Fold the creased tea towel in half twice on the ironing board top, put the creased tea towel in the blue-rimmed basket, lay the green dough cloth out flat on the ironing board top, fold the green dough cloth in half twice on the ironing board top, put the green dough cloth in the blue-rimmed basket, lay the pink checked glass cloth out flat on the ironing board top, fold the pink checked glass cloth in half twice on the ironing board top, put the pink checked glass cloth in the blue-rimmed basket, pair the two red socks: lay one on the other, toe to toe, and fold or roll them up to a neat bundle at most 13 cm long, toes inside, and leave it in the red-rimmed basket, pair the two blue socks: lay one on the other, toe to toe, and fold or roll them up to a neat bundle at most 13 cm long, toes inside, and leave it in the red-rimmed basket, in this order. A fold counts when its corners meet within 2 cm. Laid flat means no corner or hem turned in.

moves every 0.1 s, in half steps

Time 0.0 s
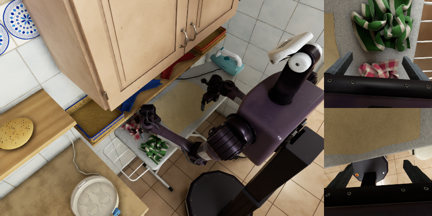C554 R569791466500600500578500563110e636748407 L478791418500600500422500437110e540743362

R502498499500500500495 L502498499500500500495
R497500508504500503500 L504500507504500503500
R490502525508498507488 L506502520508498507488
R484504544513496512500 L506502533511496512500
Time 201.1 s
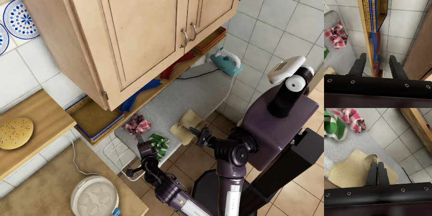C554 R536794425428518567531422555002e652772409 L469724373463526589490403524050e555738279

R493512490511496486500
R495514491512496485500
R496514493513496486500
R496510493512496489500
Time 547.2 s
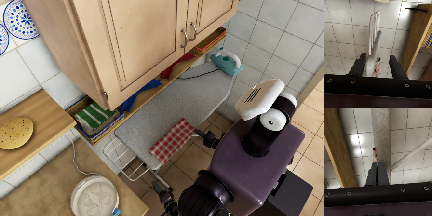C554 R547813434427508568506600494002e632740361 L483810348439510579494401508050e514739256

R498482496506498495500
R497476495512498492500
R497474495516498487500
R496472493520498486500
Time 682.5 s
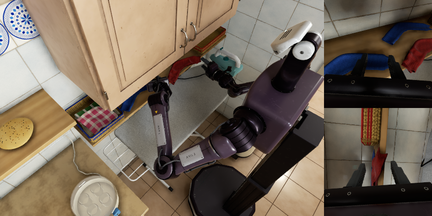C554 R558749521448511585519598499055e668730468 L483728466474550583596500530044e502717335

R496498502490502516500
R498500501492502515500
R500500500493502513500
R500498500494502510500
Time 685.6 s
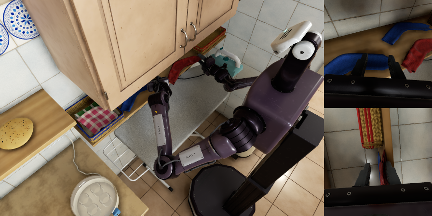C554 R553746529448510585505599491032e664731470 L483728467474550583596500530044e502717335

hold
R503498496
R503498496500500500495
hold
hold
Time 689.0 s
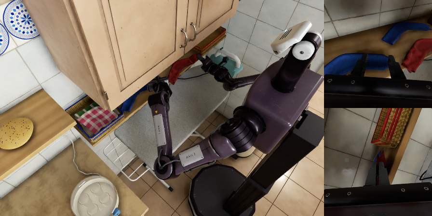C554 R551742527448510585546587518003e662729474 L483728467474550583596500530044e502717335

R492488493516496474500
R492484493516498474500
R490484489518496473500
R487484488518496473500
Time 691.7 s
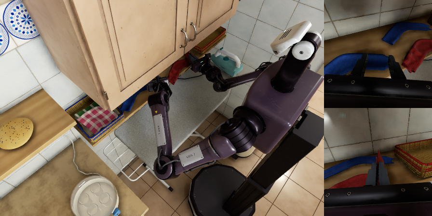C554 R537732518447511584584500554003e646730478 L483728466474550583596500530044e502717335

R487496488515496477500
R484496486518496473500e473498505
R484496486518498473500e471496506
R485498488518498473500
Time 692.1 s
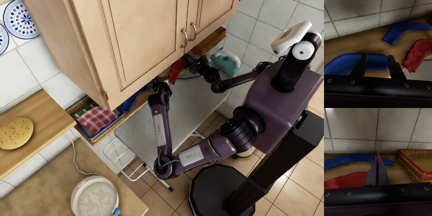C554 R533732515447510584581477554003e641729479 L483728466474550583595500530044e502717335

R485498488518496473500
R485500488516496474500e483508493
R486500489516496474500e483514484
R487502488518496473500e484512486
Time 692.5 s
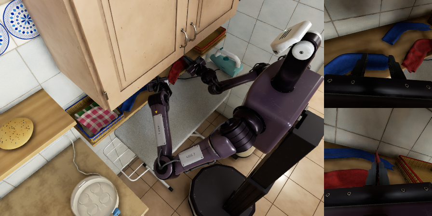C554 R529732513446511584572454552003e637731477 L483728466474550583596500530044e502717335

R486502487519496475500e485510488
R487502488519496475500e486512485
R488504490516496474500e486508489
R490506489516496474500
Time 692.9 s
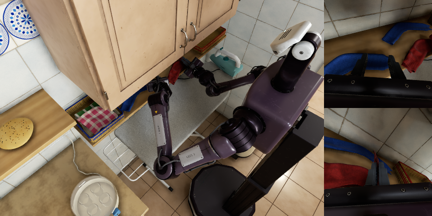C554 R526733511446510583559434547003e634733474 L483728466474550583595500530044e502717335

R490506489518496473500
R491506491518496473500e487504491
R492508493518496473500e490510485
R492510493518496473500e490506489
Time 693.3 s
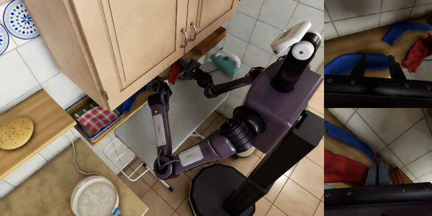C554 R523735509445510583542418538003e632734472 L483728466474550583596500530044e502717335

R494508492517496476500
R495508494517498476500
R495512496518498473500
R497512495518496473500
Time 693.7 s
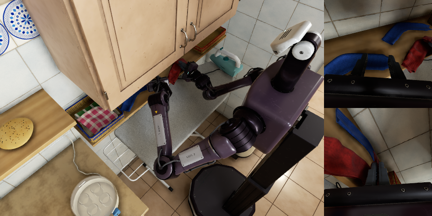C554 R521738508446510583524407527003e630734472 L483728466474550583596500530044e502717335

R498510496516496474500
R501510497515496477500
R501510497514498479500e499508489
R502508499513498482500e497510486
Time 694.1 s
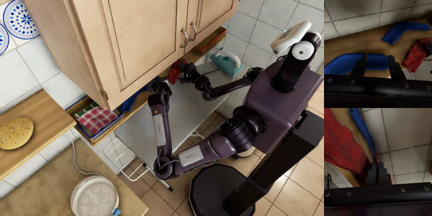C554 R520741507445510583505401516003e629735471 L483728466474550583596500530044e502717335

R501506497510498484500
R502504499507498487500
R502504499506498490500
hold
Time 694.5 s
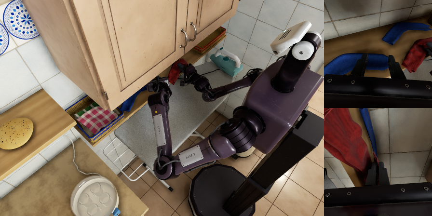C554 R520742507445511583495401509003e629735471 L483728466474550583596500530044e502717335

R504500498502500499500
R504498498
hold
hold
R502502499499500498500
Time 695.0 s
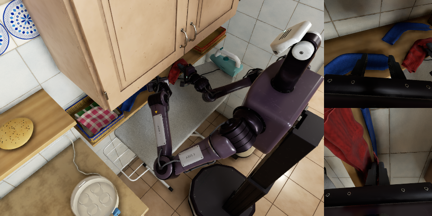C554 R520742507445511583494401509003e629735471 L483728466474550583596500530044e502717335

R504504498496500497500
R504506500
R504506500496500497500
hold
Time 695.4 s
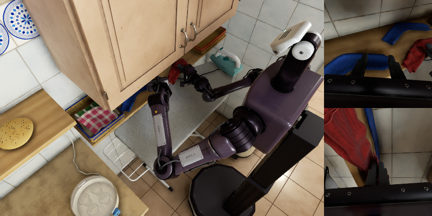C554 R520744507446514583492401511003e630735471 L483728466474550583596500530044e502717335

hold
R504498498500500500511
hold
hold
hold
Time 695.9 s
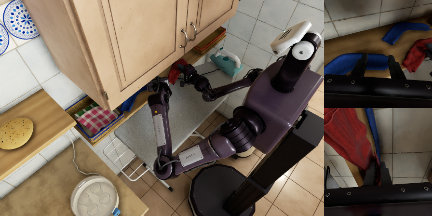C554 R520744507446514583492401512014e630735471 L483728466474550583596500530044e502717335

hold
hold
R502498499501500502508
R502496499
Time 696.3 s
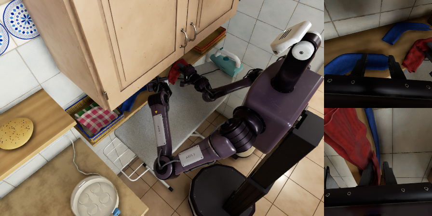C554 R520744507446514583493401511022e630735471 L483728466474550583596500530044e502717335

R502494499500500500500
R503490501
R503490501
R503490501
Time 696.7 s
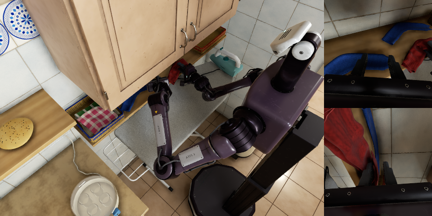C554 R520742507446514583492401512022e629735471 L483728466474550583596500530044e502717335

R503492501
hold
R502496499
hold
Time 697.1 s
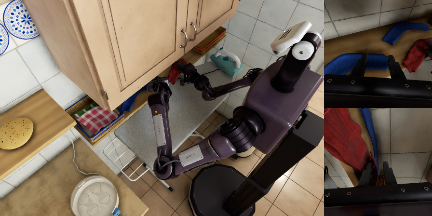C554 R520742507446514583492401512022e629735471 L483728466474550583596500530044e502717335

R504498498
hold
hold
hold
R504498500
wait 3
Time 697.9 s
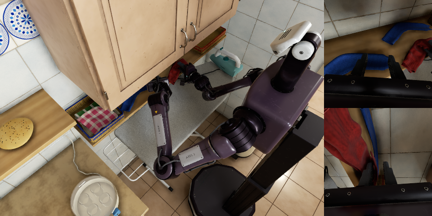C554 R520742507446514583492401512022e630735471 L483728466474550583596500530044e502717335

R506498495
R510498488
R512498483
R513498482e503508487
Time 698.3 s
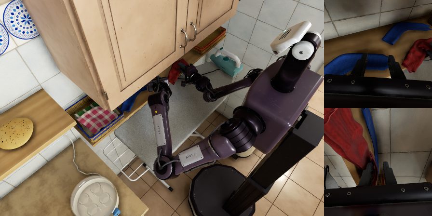C554 R522741505446514583492401512022e630735471 L483728466474550583596500530044e502717335

R513498482e506512481
R513498482e506512481
R514498484e504512482
R514496484e504512482
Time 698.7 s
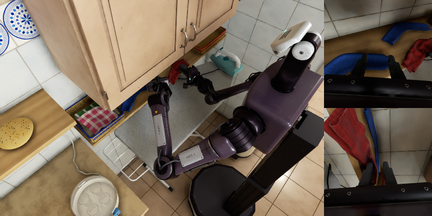C554 R524741501446514583492401512022e632738467 L483728466474550583596500530044e502717335

R513496482e506510481
R512496485e506510481
R512498485e504510482
R512496487e503508485
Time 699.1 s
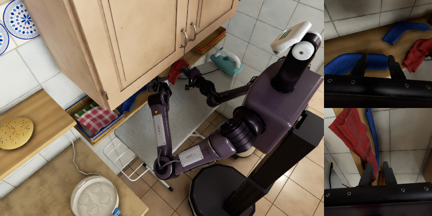C554 R526741498446514583492401512022e634740462 L483728466474550583596500530044e502717335

R507496492e502504490
hold
hold
hold
hold
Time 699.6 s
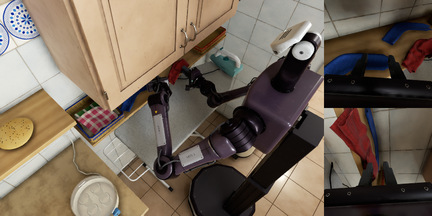C554 R527741497446514583492401512022e634741461 L483728466474550583596500530044e502717335

R505504484500492500511e520504494
R508510467501482502525e542506490
R506512463503478501500e545500500
R500514464504478503534e536492513
